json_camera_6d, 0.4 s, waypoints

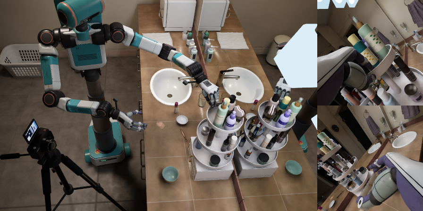R -94 77 1502, 86 -6 50, 37 75 -55, 78, tips 15 1 122, 21 94 122, 4 94 123, -12 95 120, -28 94 102. L 292 -5 1456, 28 89 36, -49 -19 85, 3, tips 15 -42 121, 24 -61 123, 6 -59 122, -7 -28 65, -17 -31 57. Camera 1602, 4 -65 -76
{"right": {"position": [-0.094, 0.077, 1.502], "rotation": [0.342, -0.663, -0.666, 0.369, 0.747, -0.553], "gripper": 0.078, "thumb": [0.015, 0.001, 0.122], "index": [0.021, 0.094, 0.122], "middle": [0.004, 0.094, 0.123], "ring": [-0.012, 0.095, 0.120], "little": [-0.028, 0.094, 0.102]}, "left": {"position": [0.292, -0.005, 1.456], "rotation": [-0.825, 0.411, -0.389, -0.494, -0.188, 0.849], "gripper": 0.003, "thumb": [0.015, -0.042, 0.121], "index": [0.024, -0.061, 0.123], "middle": [0.006, -0.059, 0.122], "ring": [-0.007, -0.028, 0.065], "little": [-0.017, -0.031, 0.057]}}

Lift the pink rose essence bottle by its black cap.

{"right": {"position": [-0.094, 0.077, 1.502], "rotation": [0.343, -0.659, -0.669, 0.373, 0.749, -0.547], "gripper": 0.078, "thumb": [0.015, 0.001, 0.122], "index": [0.021, 0.094, 0.122], "middle": [0.004, 0.095, 0.123], "ring": [-0.012, 0.095, 0.120], "little": [-0.028, 0.095, 0.102]}, "left": {"position": [0.272, 0.010, 1.442], "rotation": [-0.618, 0.584, -0.527, -0.681, -0.063, 0.729], "gripper": 0.000, "thumb": [0.016, -0.052, 0.117], "index": [0.023, -0.057, 0.122], "middle": [0.006, -0.053, 0.120], "ring": [-0.009, -0.029, 0.063], "little": [-0.016, -0.030, 0.058]}}
